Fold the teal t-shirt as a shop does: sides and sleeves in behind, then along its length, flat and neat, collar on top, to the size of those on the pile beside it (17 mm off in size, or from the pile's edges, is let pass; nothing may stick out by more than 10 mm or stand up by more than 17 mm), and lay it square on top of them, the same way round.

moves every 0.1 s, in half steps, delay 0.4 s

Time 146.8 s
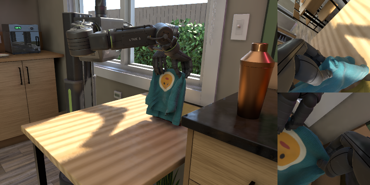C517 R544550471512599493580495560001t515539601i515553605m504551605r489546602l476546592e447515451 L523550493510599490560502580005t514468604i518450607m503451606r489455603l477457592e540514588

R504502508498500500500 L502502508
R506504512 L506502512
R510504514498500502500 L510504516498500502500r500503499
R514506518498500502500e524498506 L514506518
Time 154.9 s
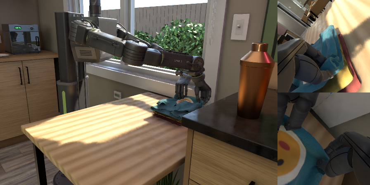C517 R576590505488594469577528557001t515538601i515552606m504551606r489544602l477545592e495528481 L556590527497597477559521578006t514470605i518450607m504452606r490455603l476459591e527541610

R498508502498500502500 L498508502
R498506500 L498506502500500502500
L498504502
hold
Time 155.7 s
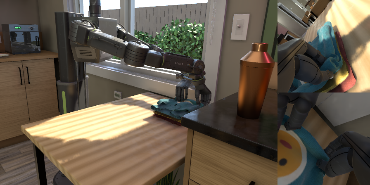C517 R577594505486593466576532556001t515538601i515552606m504551606r489544602l477545592e496530485 L556594527495597476559523578006t514470605i518451607m504452606r490455603l476459591e526543609

R498500502t503526484i502477490m500489495r501500500l499501500 Lt500480492i499515494m500506497r500502499l500499501
Rt500512493i502487495m499497497r500507501l498507501 L498500502t499491496i499505497m500499498r500495500l498493502
R498500502502500498500t498489501i501504499m499509499r500516501l499514501 L498500502500500498500t499508499i499491499m499488499r500488500l499480502
R498498502504500496500t498475503i502514500m499513500r500520500l499519500 L500500504t498517500i499485499m500487499r500479500l500478500
R500498504504500496500t497472503i502516500m500516500r501514499l501514500 L500498504502500496500t499519500i500483499m500485500r500482499l502480498
R500498504506500494500t498476501m500510500r501509499l501509499 L500498504t499515500i500488499m500490500r500489499
R502500504506500494500t499491500i501504500m500504500r500504499l501506499 L500498504504500496500t500506499i500495499l501494499
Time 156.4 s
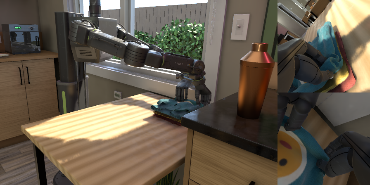C517 R577595505486593466576532556002t515538602i515552606m504551606r489546603l476547592e496530485 L556595527495597476559522578007t514470605i519450607m504451606r489453603l476457592e526543608

R502500504508500492500t500499500e496500494 L500500504t500501500
R502498506508500492500 L502500504504500496500i500501500
R502498506508500490500t500502500 L502500506t500499500
R502498506508500490500 L502498506504500496500t500499500
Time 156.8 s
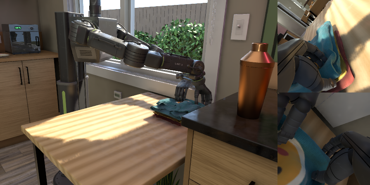C517 R577595506488594469577529557042t512512604i518567605m503566605r490565602l476565593e496530484 L557595528496597477559521578041t512488605i518434605m503435605r489433602l476434592e526543609

R502500506508500490500 L502498506504500496500
R502500506508500492500 L502500506504500496500
R502500506508500492500 L502500506502500496500
R502500506508500492500 L502500506502500496500
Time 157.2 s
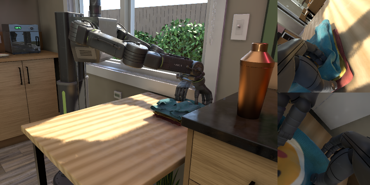C517 R578595507493596473578522558043t512511604i518567605m503567605r489567602l477569592e495530482 L558595528498598479559518578043t512489604i518433605m503433605r489433602l477431592e527542609

R500500506508500492500 L502500506502500496500
R500500504506500494500
R500498504504500496500t501501501 L500500504502500498500
R500498504504500496500 L498498502502500498500
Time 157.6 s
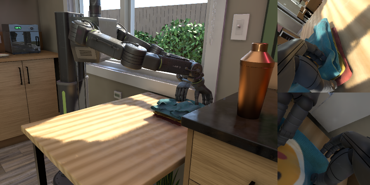C517 R579595508498597478579516559043t512511604i518567605m503567605r489567602l477569592e494532481 L558595529500598481560515579042t512488604i518433605m503433605r489433602l477431592e527542609

L498498502
L498498502
hold
Rt500501500
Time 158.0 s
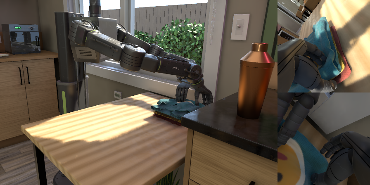C517 R580595508501598481579510560043t512511604i518567605m503567605r489567602l477569592e492533480 L559595530502598482560513579042t512488604i518433605m503433605r489433602l477431592e527542610

hold
Rt500501499
hold
hold
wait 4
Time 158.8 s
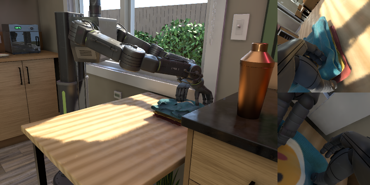C517 R580595509502598483580509560042t513512605i518567605m503567605r489567602l477569592e492533479 L559595530503598482560513579042t512488604i518433605m503433605r489433602l477431592e527541610

hold
hold
hold
Rt501501501
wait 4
R498496500 L498496502
R498494500 L498494502
R498490500t500500499 L498490500
R496486500 L498488500502500498500
R496480498502500500500 L498484498
R494474496 L498482498
R494470494 L498480496502500498500
R492468494502500500500 L498480496
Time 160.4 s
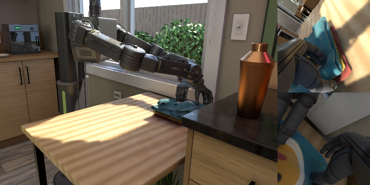C517 R580595508502598483580509560042t513513605i518567605m503567605r489567602l477569592e492533479 L559595530503598482560513579042t512488604i518433605m503433605r489433602l477431592e527541610

R490466492 L496480494502500498500
R486462490504502500500 L496482492502500498500
R482460484 L494482492
R478458482504502500500 L494484492502498498500
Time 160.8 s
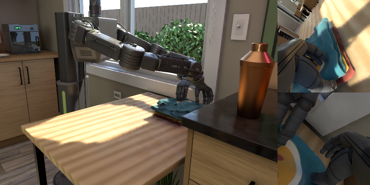C517 R580591508502599484580508560042t513513604i518567605m503567605r489567602l477569592e491531477 L559592529504599484560511579042t512488604i518433605m503433605r489433602l477431592e528540610

R472458478 L494488492502500498500
R466458476504500502500 L494490492502500498500
R462460474504500502500 L494492492502500498500
R456462470504500502500 L494494492
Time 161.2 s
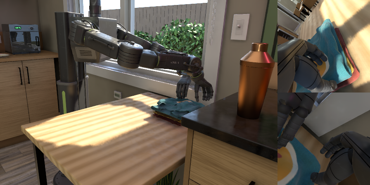C517 R578585506502599485580507560042t513513604i518567605m503567605r489567602l477569592e489529473 L559589528505599485560509579042t512488604i518433605m503433605r489433602l477431592e529538610

R452464468504500500500e458480456
R446464464504502500500 L496496496
R442468462504502502500
R438470460506502502500 L498496498500500498500
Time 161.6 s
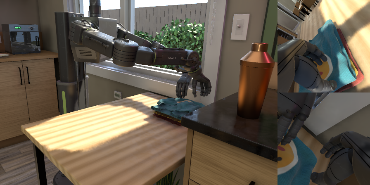C517 R573578502502599487580506559042t513513604i518567605m503567605r489567602l477569592e485526467 L559587526506599486560508580042t512488604i518433605m503433605r489433602l477431592e529537609

R434474460 L500494494
R430478458504500502500 L500492490
R426482458504500502500 L500488488
R426486458506500502500 L502486486
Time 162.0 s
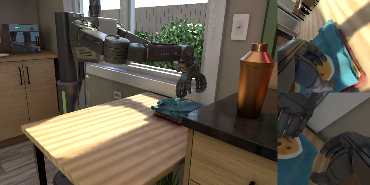C517 R564572495502599490581505559042t513513604i518567605m503567605r489567602l477569592e476523458 L558587525506599487560507580042t512488604i518433605m503433605r489433602l477431592e529537608

R426490458 L502484482502500498500
R426492460504502502500 L502480480
R426494462504502502500 L502476480502500498500
R428496464504502502500 L502472480
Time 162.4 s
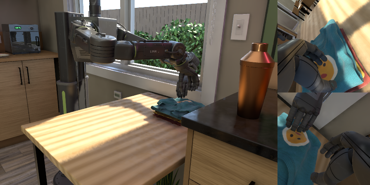C517 R553568488501600492581504559042t513513604i518567605m503567605r489567602l477569592e465521450 L559586523507599487560507580042t512488604i518433605m503433605r489433602l477431592e529536606

R430498466504500500500 L500470482502500498500
R434502470504500500500 L500468482e498474476
R438504472 L498466486502500498500e502472480
R442504476504500502500 L498464486
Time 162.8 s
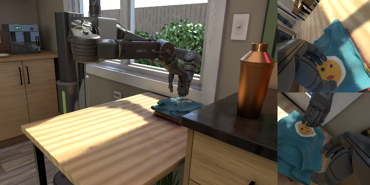C517 R540567480501600495581502558042t513513604i518567605m503567605r489567602l477569592e451520445 L559583520507599488560505580042t512488604i518433605m503433605r489433602l477431592e529534601

R448506480 L498464490502500498500
R452506482 L496464492
R458506486502502502500 L496464494500500498500
R464504488 L494466494500500498500
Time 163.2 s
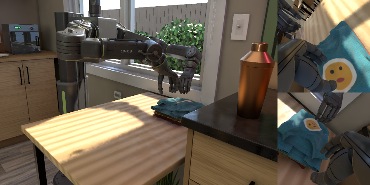C517 R529567474501600497582501558042t513513604i518567605m503567605r489567602l477569592e439518442 L560578516508599489560504580042t512488604i518433605m503433605r489433602l477431592e529530598

R470504492 L494472498
R476504494502500500500 L496476498
R482502496 L496482500500500498500
R488500498 L496488502
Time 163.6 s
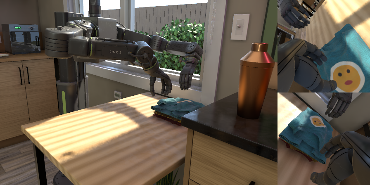C517 R520568471500600499582500558042t513513604i518567605m503567605r489567602l477569592e430516442 L560572514509599490560503580042t512488604i518433605m503433605r489433602l477431592e529526596

R494500500 L496494502
hold
hold
R498498502
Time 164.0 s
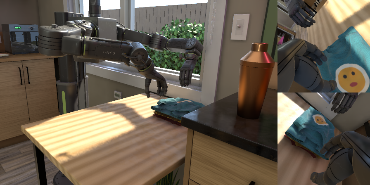C517 R516569469500600500582500557042t513513604i518567605m503567605r489567602l477569592e426515442 L559568513510599490560502580042t512488604i518433605m503433605r489433602l477431592e530524596

L498498504
Rt499503500i500497500m500497500r500497500l500497500 Lt500497500i500502500m500502500r500503500l500503500
R500498502t499508500i500491500m500492500r500492500l500491500 L500500504t500492500i500508500m500508500r500508500l500508500
R504498502t500512500i500488500m500488500r500488500l500487500 L500502504500498500500t500488500i500512500m500512500r500512500l500512500
R510500500500498500500t500511500i500488500m500488500r500488500l500488500 L502506504500496502500t500489500i500511500m500512500r500512500l500512500
R514500498t500505500i500494500m500495500r500495500l500495500 L502510506500494502500t500497500i500501500m500501500r500505500l500505500
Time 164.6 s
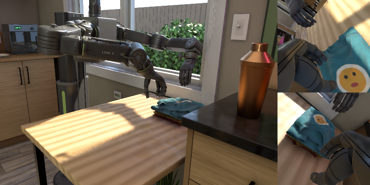C517 R515570469500600500582500557042t513513604i518567605m503567605r489567602l477569592e425514442 L559567513510599490560502580042t512488604i518433605m503433605r489433602l477431592e530524596

R520500496t500502500i500496500m500496500r500497500l501497500 L504516508500492502500t501485496i500507498m500504499r500504500l500504500
R524500496498498500500t500502500 L506520510500490500500t500498500i500503500m500503500
R528502494498496500500t500503499i500496499m500498499 L508524510498488500500t501492498i500506499m500504499
R532502494t501514496i499492497m500495498r500499500 L508526510498488502500t502482493i499511497m500507498
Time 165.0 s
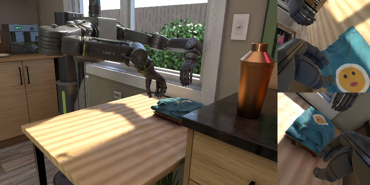C517 R516570468500600500582500558018t513524604i518555606m503554605r489555602l476556592e426515442 L559568513510599490559502581019t513477604i518445605m503445605r489445602l476444592e530524596

R536502494500496500500t500501500i500499500m500499500 L508528510498488502500t500501500i500499500m500500501
R538502492500496498500t501507498i500497499m500498500 L510530510500486502500t501493497i500504499m500503499
R538502492500496498500t499494502i500505501m500503501e544508504 L512530512500484502500t499512504i500495502m500498501
R538502492500496498500e542504504 L510532512500484502500
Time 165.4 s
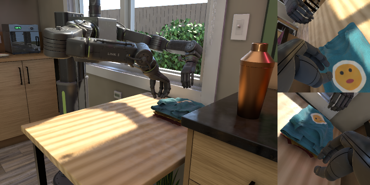C517 R521570467500600500581501559012t513526604i518551605m503552605r489553602l477554592e430516442 L561572515510599491554502584009t513470603i518449604m503448605r489448602l476446592e530526598

R538502492498496500500i500504501 L510530512498486502500m500498501
R536502492498496500500 L508530512498486502500
R532502494498496500500 L508526510498488502500
R528502494500496500500 L508524510500488500500
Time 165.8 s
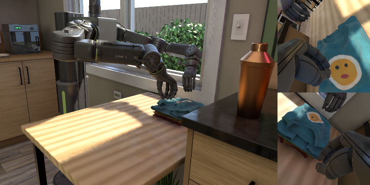C517 R528571465500600500579500561007t513531603i518549604m503551605r489553602l477554592e436518442 L563577516509599491547503588004t513467602i517451604m503450604r489448602l477446592e529529599

R524500496 L506518508500490500500
R520500498500498498500 L504516508500492500500
R514498498 L502512506
R508500500 L502506504498496500500
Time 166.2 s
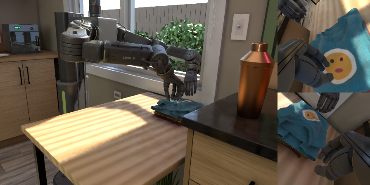C517 R534572464500600500578500563013t512527604i518552605m503553605r489553602l477554592e443519443 L565583517508599491539505592013t513474604i517448605m503448605r489448602l477446592e529532601

R504498500 L500502504
hold
L498498504500500500500
L498498502
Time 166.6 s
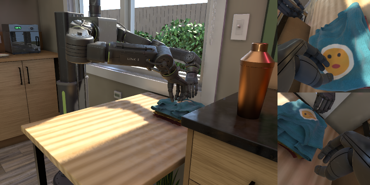C517 R538572463500600500577500564013t512527604i518552605m503553605r489553602l477554592e447520444 L566586518509599492535505593013t513474604i517448605m503448605r489448602l477446592e529534602

hold
hold
R500498506
R504500512
R512500522 L498500504
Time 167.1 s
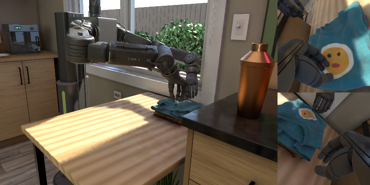C517 R538572463500600500577500564013t512527604i518552605m503553605r489553602l477554592e448520444 L566586518509599491535505594013t513474604i517448605m503448605r489448602l477446592e528534602

R520502530 L498502504
R530502538 L498504504
R534504546 L498504502
R540506552 L498506502
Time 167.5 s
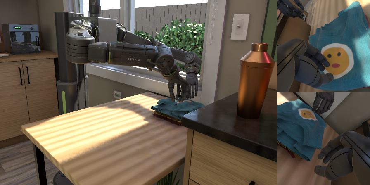C517 R538572463500600500577500564013t512527604i518552605m503553605r489553602l477554592e448521444 L566586518509599491535505594013t513474604i517448605m503448605r489448602l477446592e528534602

R542510558 L498506502
R544512560 L498506502
R546516562 L498508502
R544518560500498500500 L498508504
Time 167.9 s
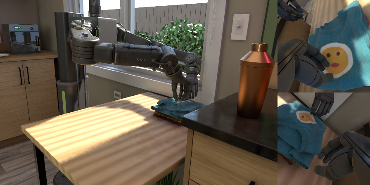C517 R543573469500600500577500564013t512527604i518552605m503553605r489553602l477554592e453522446 L566587518509599491535505594013t513474604i517448605m503448605r489448602l477446592e528535602

R542522556e554510530 L498510504
R538524552 L498508504
R534526548 L498508502
R530528544 L498508502
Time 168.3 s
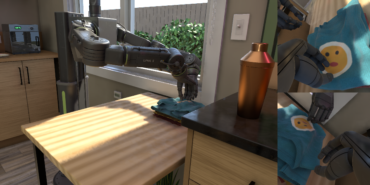C517 R551575479500600500577500564013t512527604i518552605m503553605r489553602l477554592e461524449 L566588518509599491535505594013t513474604i517448605m503448605r489448602l477446592e528535601

R526530538 L498508502
R520530532 L498508504
R516530526 L498508504
R510528522 L498506504
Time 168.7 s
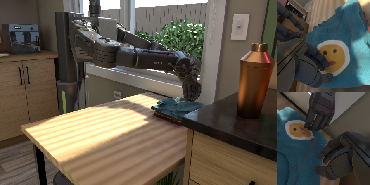C517 R558579488500600500576500565013t512527604i518552605m503553605r489553602l477554592e470526454 L566590518508599491535505594013t513474604i517448605m503448605r489448602l477446592e527536601

R506526516 L498504502
R504522512 L498504502
R504518508
R502514506
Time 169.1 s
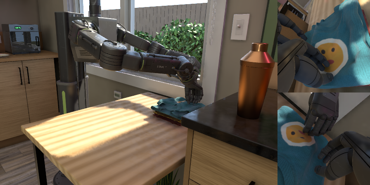C517 R562585493500600500576500565013t512527604i518552605m503553605r489553602l477554592e475529459 L566592518508599491535505594013t513474604i517448605m503448605r489448602l477446592e527537600

R500508506 L496500504
R498504504
hold
hold
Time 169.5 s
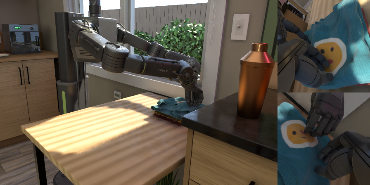C517 R563589495500600500576500565013t512527604i518552605m503553605r489553602l477554592e476531461 L566593518509599491535505594013t513474604i517448605m503448605r489448602l477446592e527537599

L498498502
hold
hold
hold
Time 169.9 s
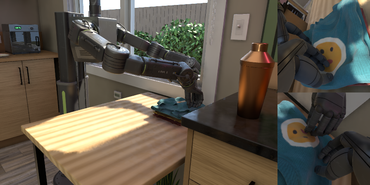C517 R564591496500600500576500565013t512527604i518552605m503553605r489553602l477554592e477532461 L566593518509599491535505594013t513474604i517448605m503448605r489448602l477446592e527537600

L498500502
R498500502
R498502502 L498502502
hold
R498502502
R498502502 L498500502
R498502502 L498502502
R500502502
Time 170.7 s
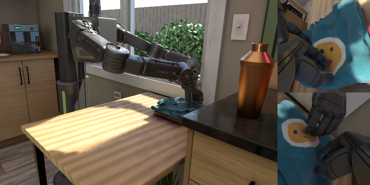C517 R564591496500600500576500565013t512527604i518552605m503553605r489553602l477554592e477532461 L566593518509599491535505594013t513474604i517448605m503448605r489448602l477446592e526538599

hold
L496500504
R498500502
hold
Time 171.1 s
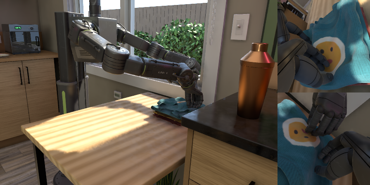C517 R564592496500600500576500565013t512527604i518552605m503553605r489553602l477554592e476532461 L567594518509599491535505594013t513474604i517448605m503448605r489448602l477446592e526538599

hold
R498500502 L498500502
hold
hold
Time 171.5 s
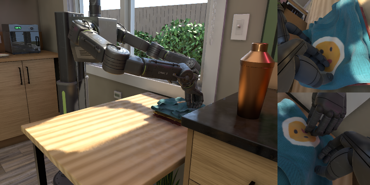C517 R564592496500600500576500565013t512527604i518552605m503553605r489553602l477554592e477533462 L566594518509599491535505594013t513474604i517448605m503448605r489448602l477446592e526538599

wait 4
L498500502
hold
hold
L498500504
hold
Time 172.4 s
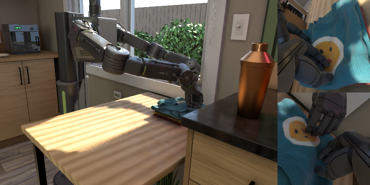C517 R564592496500600500576500565013t512527604i518552605m503553605r489553602l477554592e477533462 L566594518509599491535505594013t513474604i517448605m503448605r489448602l477446592e526538599

L498500504
L498500502
Li501500500
L498500502
hold
L498500504
